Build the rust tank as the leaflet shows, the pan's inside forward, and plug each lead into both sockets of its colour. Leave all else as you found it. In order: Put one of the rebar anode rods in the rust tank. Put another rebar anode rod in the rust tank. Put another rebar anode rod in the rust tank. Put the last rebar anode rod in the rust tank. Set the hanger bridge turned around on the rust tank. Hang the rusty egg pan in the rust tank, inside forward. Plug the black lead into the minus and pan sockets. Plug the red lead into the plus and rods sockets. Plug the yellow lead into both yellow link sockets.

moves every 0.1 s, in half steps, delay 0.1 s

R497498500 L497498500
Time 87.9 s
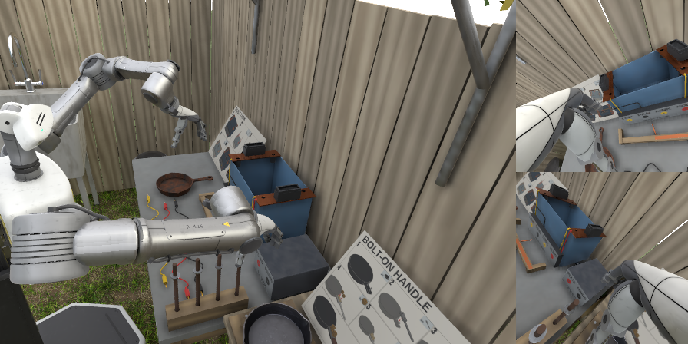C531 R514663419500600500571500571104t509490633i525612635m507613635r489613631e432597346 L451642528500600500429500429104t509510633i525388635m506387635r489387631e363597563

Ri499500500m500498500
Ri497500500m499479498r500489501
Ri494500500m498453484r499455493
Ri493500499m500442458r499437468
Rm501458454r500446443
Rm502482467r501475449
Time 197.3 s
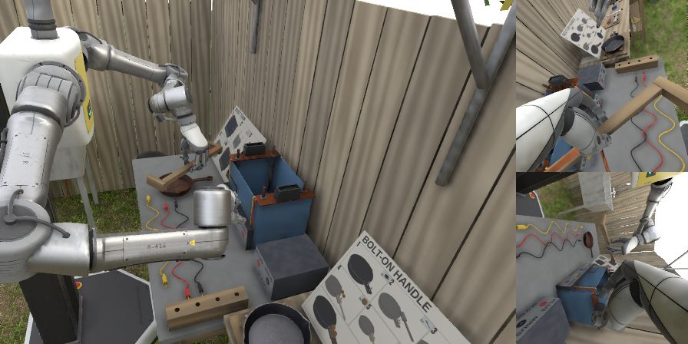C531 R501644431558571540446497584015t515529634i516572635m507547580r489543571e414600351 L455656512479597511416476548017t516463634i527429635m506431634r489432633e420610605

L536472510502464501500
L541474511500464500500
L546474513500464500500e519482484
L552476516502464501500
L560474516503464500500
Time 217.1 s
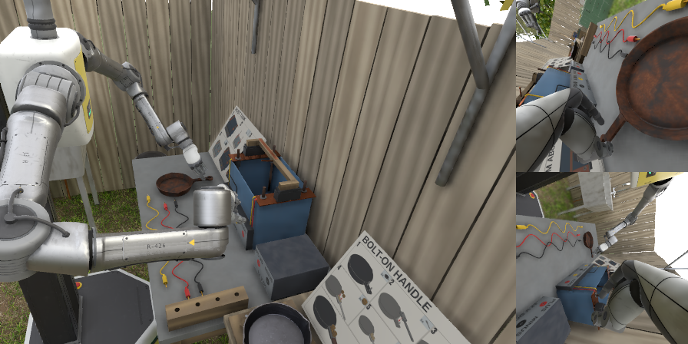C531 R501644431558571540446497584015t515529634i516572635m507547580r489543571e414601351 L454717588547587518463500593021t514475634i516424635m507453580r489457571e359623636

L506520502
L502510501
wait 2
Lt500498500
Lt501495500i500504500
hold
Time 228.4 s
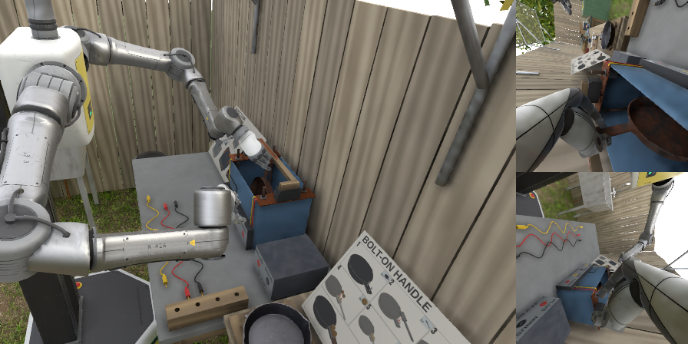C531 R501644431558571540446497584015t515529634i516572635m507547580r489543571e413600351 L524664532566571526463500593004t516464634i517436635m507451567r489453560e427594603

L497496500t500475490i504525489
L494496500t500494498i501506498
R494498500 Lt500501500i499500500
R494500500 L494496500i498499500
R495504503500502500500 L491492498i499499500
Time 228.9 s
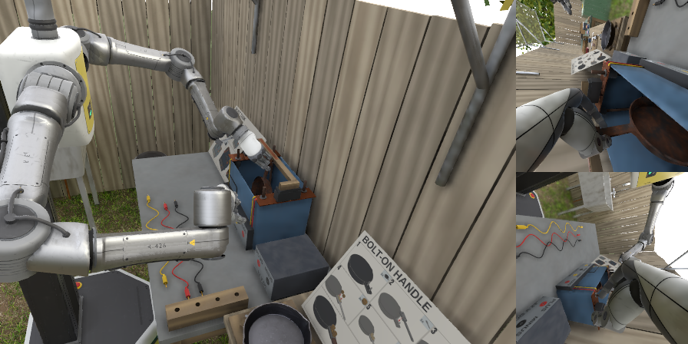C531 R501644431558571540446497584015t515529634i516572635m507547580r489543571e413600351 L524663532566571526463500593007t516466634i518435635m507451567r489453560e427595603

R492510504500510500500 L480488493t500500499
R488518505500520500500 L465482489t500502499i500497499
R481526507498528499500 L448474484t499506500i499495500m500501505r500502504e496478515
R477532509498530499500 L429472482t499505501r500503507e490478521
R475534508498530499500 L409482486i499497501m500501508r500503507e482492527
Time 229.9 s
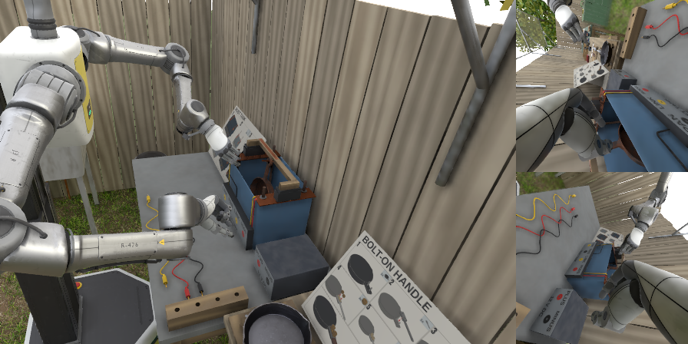C531 R494659433569572512485498599014t515529634i516572635m507547580r489543571e405597348 L491658527566570526463500593015t515471634i516428636m507452576r489457570e418593615

R480530514500526500500 L410530505502478501500m500500502
R482528509500526500500e596414526 L427534506502472501500m500500502
R486528501498528499500e560472522 L438538508502468501500
R482534503498530499500e531524513 L444538507500464500500m500500502
R478536505497532500500e515550507 L451538505500462500500
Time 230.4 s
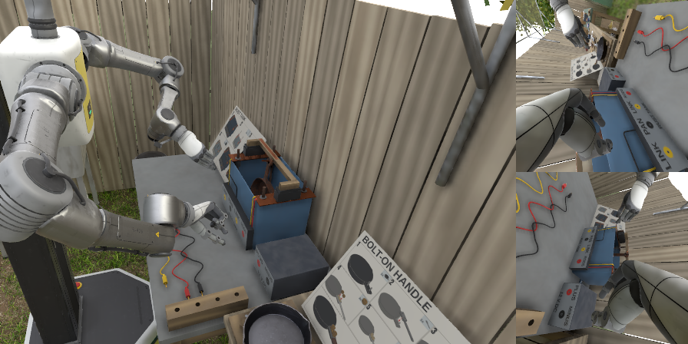C531 R491668435570571494511498599014t515529634i516572635m507547580r489543571e423579352 L469667529559571539445500583014t515471634i516428636m507453579r489456571e412608615

R478536507497532500500 L458538506502462501500
R479536509497530500500 L464538509502460501500
R481538510498530499500 L468540510503460500500
R482538511498532499500 L468538510501460498500e488564453
R482538511497532500500 L468538510501460498500e486560454
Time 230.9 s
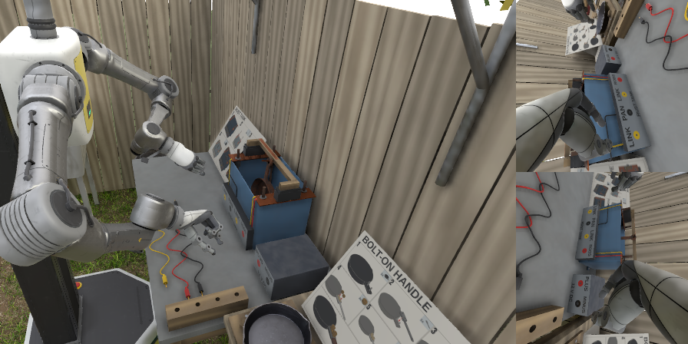C531 R486678435565571474539499592014t515529634i516572635m507547580r489543571e424595354 L458676532542571556420500560014t515471634i516428636m507453580r489456571e408627605

R481536513497530500500 L468538510502460501500e481558455
R481536513498530499500 L468538510502460501500e476556454
R482536511498532499500 L468538510500460500500e473554454
R481538510500532500500 L470538511501460498500e472552455
R482536511498532499500 L471538509501460498500e454562453
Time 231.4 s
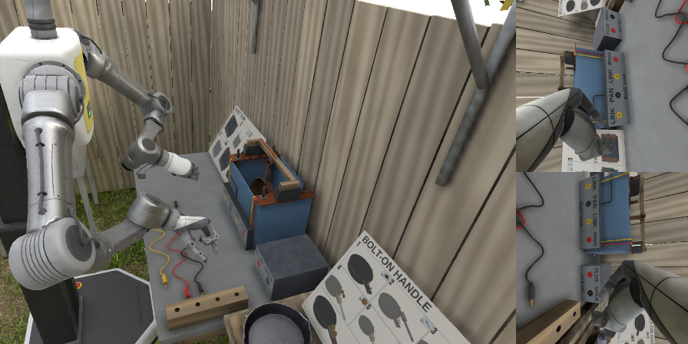C531 R481688436555571456563500577014t515529634i516572635m507547580r489543571e422617361 L449686535520571567404500528014t515471634i516428636m507453581r489456571e402641595

R484536510497532500500 L471538509500460500500e407592440
R484538510497530500500 L470538511500460500500e380600425
R482540509498530499500 L467540514503460500500e387584420
R484546510500530500500 L467542514503462500500e410560424
R485554508500530500500 L470548514503464500500e428544431
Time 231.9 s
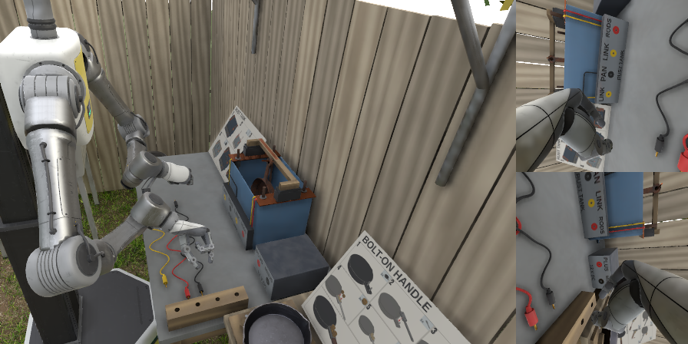C531 R477698438540570441582500557014t515529634i516572635m507547580r489543571e417637371 L441696538494571570400500491014t515471634i516428636m507453581r489456571e380662579

R489560507498524499500 L474560512501468498500e436532433
R490560505498516499500 L478572510501472498500e441526434
R495550503500510500500 L484566507501482498500e451518443
R496534502 L489552504501492498500e472510465
R497516500 L494530500
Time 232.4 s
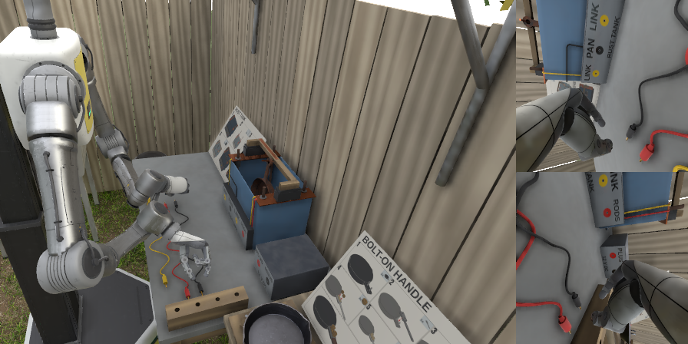C531 R474714439528570434592500540014t515529634i516572635m507547580r489543571e413649382 L434712541474571566407500464014t515471634i516428636m507453581r489456571e363671562

L497512500
hold
hold
hold
hold
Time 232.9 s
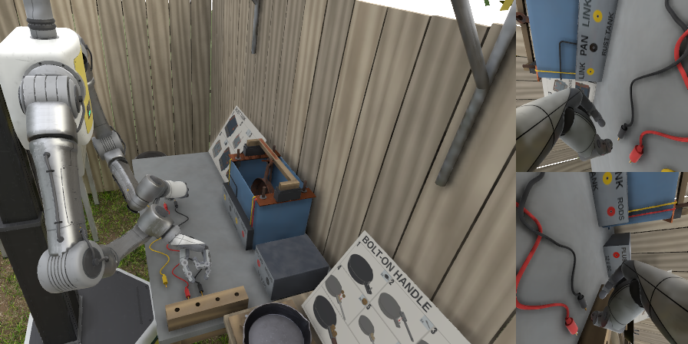C531 R474716439528570435592500540014t515529634i516572635m507547580r489543571e413650383 L434716541474571566407501463014t515471634i516428636m507453581r489456571e362671560

hold
L500500500
hold
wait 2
R502512501 L496514505
R504526498 L495528509
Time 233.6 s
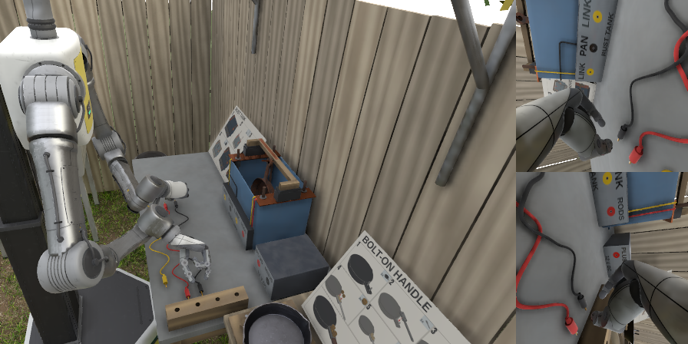C531 R474716439528570435592500540014t515529634i516572635m507547580r489543571e413650383 L434716541475571566407501463014t515471634i516428636m507453581r489456571e362671560

R504534498 L494536510
R504534498 L495536509
R500530500 L496532505
R497522500500500500500e506504508 L499524502
R497512500 L499512502
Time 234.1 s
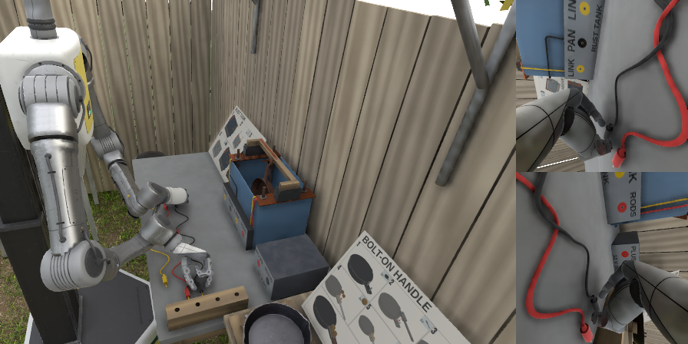C531 R475725438528570434592500539014t515529634i516572635m507547580r489543571e412652386 L433725543474571566407500463014t515471634i516428636m507453581r489456571e361671560

L499504502
Li500499500
hold
Rt500501500i500499500 Lt500499500i500502500
Rt501505500i501496500 Lt501495500i501505500
hold
Rt501504500i501495500 Li501506500
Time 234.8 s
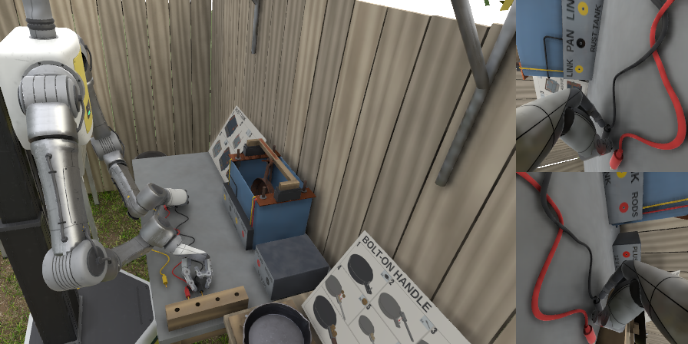C531 R475726438528570435592500540011t515532634i516571635m507547580r489543571e413652386 L434726543475570566407501463013t515470635i516429636m507453581r489456571e361671559

Rt501504500i501495500 Lt501494500i501508500
Ri501494500 Lt501494499i501508499
Rt501504500i501493500 Lt501494500i501510499
Rt501504500i501492499 Lt501493500i502511499
Rt500504500i501491499 Li502511499
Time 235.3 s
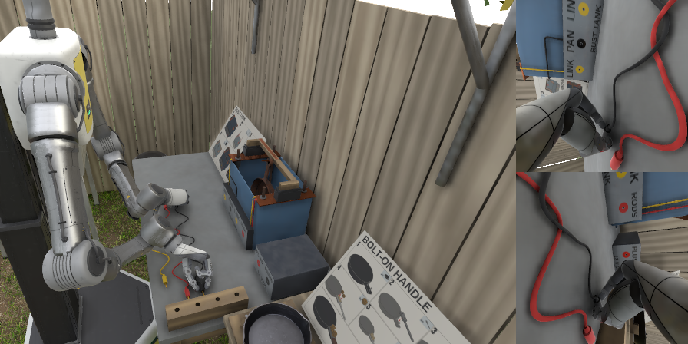C531 R475726438529570435592500540005t516537634i516568637m507547580r489543571e413652386 L434726543475571566407501464008t516467635i516432637m507453581r489456571e361671559

Rt501504500i502490499 L495506503499500502500t502492499i502512498
Rt500501500i501495499 Lt502490499
Rt501515495i503481493m500500498r500500499 Lt501488497i502513496m499500499
Rt503529487i506468484m500500496r500500497 Lt503473490i505527489m500500497r500500498
Rt505539479i509459476 Lt505460481i508539479m500500496r500500497
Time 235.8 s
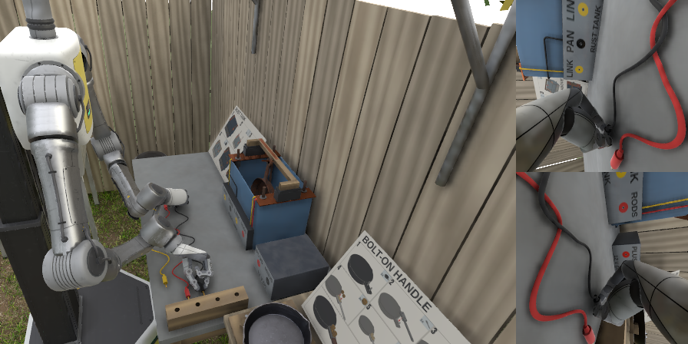C531 R476726438528570434592500540000t517539634i517564636m507547579r489543571e413652386 L434726543474570566407500463002t516464636i517439637m507453580r489456571e361671559

R496500499t505538480i509461478m500500497r500500497 L496504505t506456477i509543475r500500497
R494484500t505538480i509460478m500500497r500500497 L496488505t506457477i510544474m500500497r500500497
R497464500t505537480i509460477m500500497r500500497 L497468503t506457478m500500497r500500497
R504440501499494502500t504535483i508462480m500500497r500500497 L503442497500508500500t505461481i509542477m500500497r500500497
R508428499496484502500t503527488i506469486m500500497r500501497 L509430492500516500500t503470487i507535484m500500497r500500497e509494526
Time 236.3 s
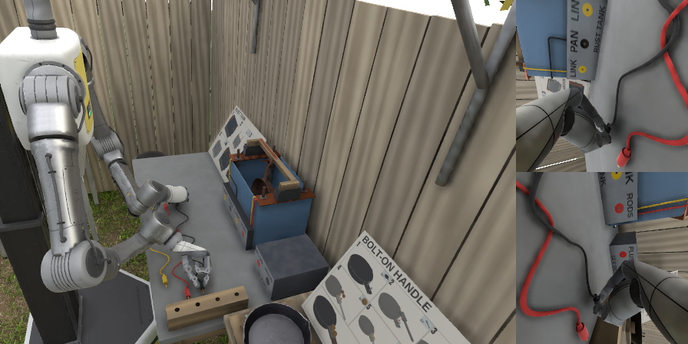C531 R475721438528570435592501540000t517541634i517563636m507548574r489543566e413651385 L434721543475571566407500464000t517461635i517439637m507453575r489456566e361672560

R515440497493474502500t501519493i504477491m500500497r500501497 L518442489500526500500t503471488i506533485m500500497r500499497e517492533
R524462497492468504500t502521491i505475489m500500497r500501497 L524462487500532500500t504468486i508537482m500500497r500499497e518492534
R527482496492464504500t503525489i506471487m500500497 L530480483500536500500t504463483i508540479m500500497r500499497e518490534
R525492495492462504500t503529486i506468484m500500497r500501498 L529490485500538500500t505460480i509544475m500500497r500499498e517490535
R525496495492462504500t504533484i507465482m500501498 L527496484500538500500t506458478i510545473m500499497e517488538
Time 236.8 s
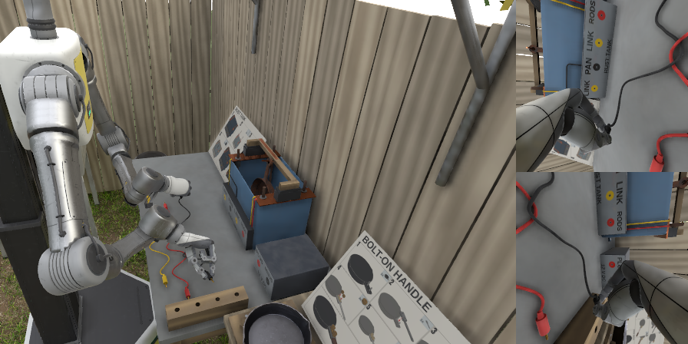C531 R482710437543567440578506563000t517540634i517563636m507548570r489545561e420640375 L441710539493571570400500491000t516462635i517439637m507453570r489455561e364670568

R525498495492462504500t504537481i508462479r500502499 L527500484500538500500t505458478r500498499
R525498495492462504500t505538480i508460477 L530498486498538499500t505459478
R526498494492462504500t505538480 L527500486498538499500t505459478i509545474
R526500494493462505500t505537480e531448482 L529500485498538499500t505459479i510545474
R526500494493462505500t505537480 L529500485498538499500t505460479
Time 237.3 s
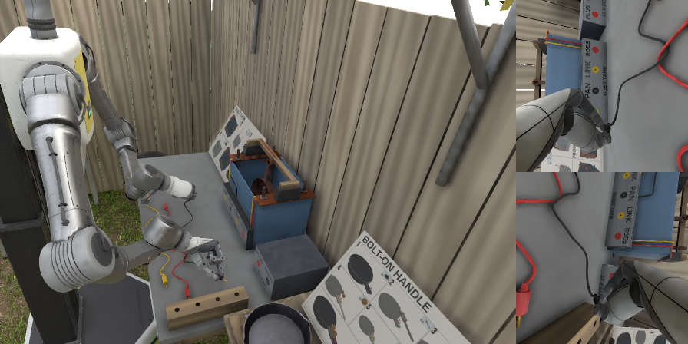C531 R489710437560564452552515584000t517541634i517563636m507549568r489547560e427628369 L450710535518570569403500525000t517461635i517438637m507451568r489453560e368666578

R528498492492462504500t505537480 L529498488497540500500t505460479
R529496493492462504500t505537481 L529498488497540500500t505460479e530472549
R529498493492462506500t505537481 L529498488500538500500t505460479
R528498495492462506500t505537481 L530498486498538499500t505460479
R528498492493462505500t505537480 L530500486497540500500t505460479
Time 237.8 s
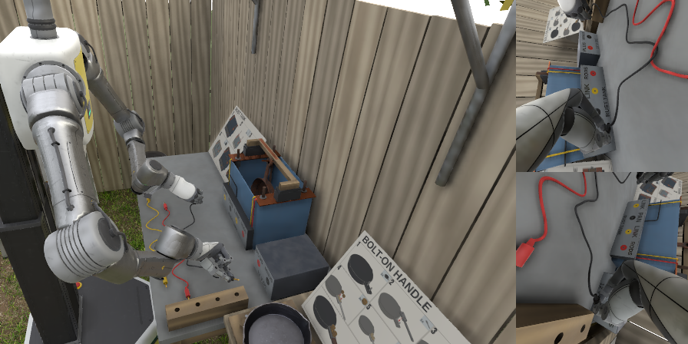C531 R498709436571564470519524595000t517541634i517563636m507549568r489547560e433616366 L459710530540570559418500557000t517461635i517438637m507452568r489453560e375660589

R529498493493462505500t505537480 L530498489497540500500t505460479
R529498493492462504500t505537481 L530498489499538502500t505460479
R529496493492462504500t505537481 L530500489499538502500t505460479e540460536
R529498493490462505500t505537481 L533500489497538500500t505460479e542458533
R534502494492464506500t505537481 L536502491497538500500t505460479
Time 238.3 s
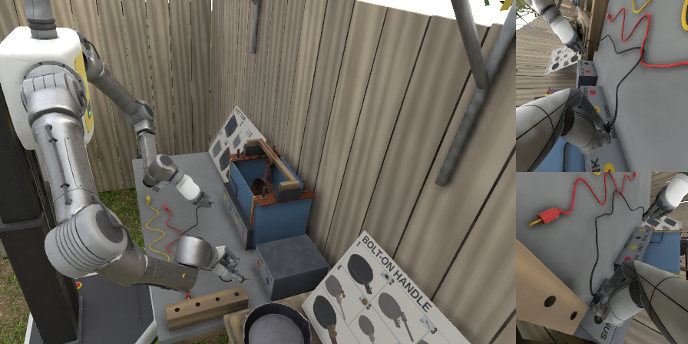C531 R506709435576564491485531594000t517541634i517563636m507549568r489547560e435611364 L468710526558570541442499582000t517461635i517438637m507452568r489453560e384652598

R541512501493468505500t505537481 L544510498497534500500t505460479
R546520505495474503500t505537481 L549520505499528502500t505460479
R542522512496484502500t505537481 L543524511499516502500t505460479
R531518513t505537481 L531520513t505460479i510546473
R513508509t504530486i507466483m500500499 L513510509t504460479
